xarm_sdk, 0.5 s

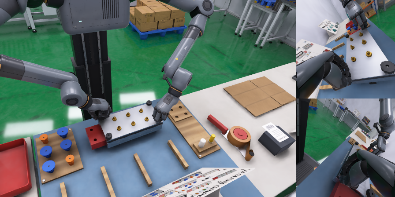R 305 -81 99, -1 0 -100, -6 100 0, 19, tips 18 29 123, 25 64 124, 6 65 124, -13 42 57. L 422 175 101, 0 0 -100, -39 92 0, 19, tips 17 -28 123, 25 -63 124, 6 -64 124, -13 -42 57. Base. Camera 937 -230 821, -62 39 -68, 46 88 9
right.set_servo_cartesian([304.6, -80.7, 99.5, -179.9, -0.8, -176.8])
right.set_gripper_position(171)
right.move_thumb(17.6, 28.6, 123.2)
right.move_index(25.1, 63.9, 124.3)
right.move_middle(5.6, 64.9, 124.3)
right.move_ring(-13.5, 42.1, 56.9)
left.set_servo_cartesian([421.6, 174.9, 100.7, -179.9, 0.2, -157.3])
left.set_gripper_position(168)
left.move_thumb(17.3, -27.8, 123.4)
left.move_index(24.9, -62.7, 124.3)
left.move_middle(5.6, -63.9, 124.1)
left.move_ring(-13.5, -41.9, 56.8)
base.move(0.0, 0.0, 0.0)

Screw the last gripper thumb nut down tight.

right.set_servo_cartesian([306.2, -77.3, 100.7, -180.4, -0.4, -215.6])
right.set_gripper_position(39)
right.move_thumb(18.0, 45.6, 118.6)
right.move_index(24.1, 57.1, 122.2)
right.move_middle(5.6, 55.4, 120.9)
right.move_ring(-13.4, 42.4, 56.2)
left.set_servo_cartesian([422.2, 178.3, 101.0, -180.5, -0.1, -195.9])
left.set_gripper_position(35)
left.move_thumb(18.1, -46.5, 117.4)
left.move_index(24.0, -55.4, 122.1)
left.move_middle(5.6, -54.9, 120.5)
left.move_ring(-13.4, -42.7, 56.3)
